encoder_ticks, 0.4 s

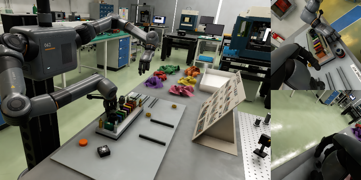R joints 42 37 -58 115 79 -69 -46, 403 55 8, 6 5 -100, -45 89 1, 17, tips 17 23 108, 26 69 109, 6 44 75, -13 40 67. L joints 101 104 -117 100 -35 64 92, 467 319 188, 0 0 -100, -18 98 0, 14, tips 17 -25 124, 25 -67 124, 6 -44 75, -13 -40 66. Torso joints 655. Base. Camera 888 -691 545, -38 83 -40, 89 44 7
2529,2466,1393,3361,2948,1265,1523,17,17,23,108,26,69,109,6,44,75,-13,40,67,3193,3232,718,3190,1650,2772,3099,14,17,-25,124,25,-67,124,6,-44,75,-13,-40,66,655,0,0,2048

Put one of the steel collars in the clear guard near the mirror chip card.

2505,2479,1395,3385,2911,1312,1484,10,18,28,107,26,64,108,6,44,69,-13,40,62,3194,3233,718,3191,1649,2772,3099,14,17,-25,124,25,-67,124,6,-44,75,-13,-40,66,655,0,0,2048
